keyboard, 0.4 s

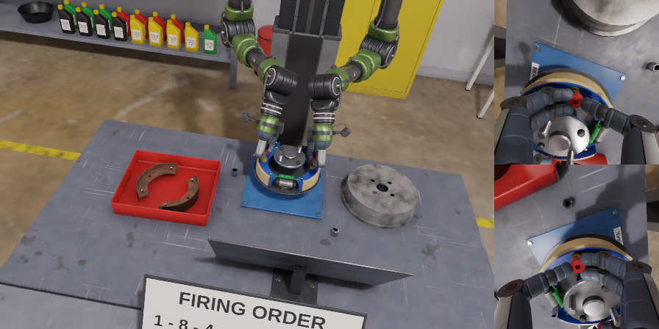R 116 849 988, 2 100 3, 39 -4 92, 9, tips 0 -14 129, 12 13 131, -12 11 130. L 267 848 963, -1 100 3, 8 3 -100, 9, tips 0 14 129, 12 -13 131, -12 -11 130. Base. Camera 1821, 5 67 74, 100 -7 0

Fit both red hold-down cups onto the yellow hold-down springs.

R> f10 x9 L> f10 x9
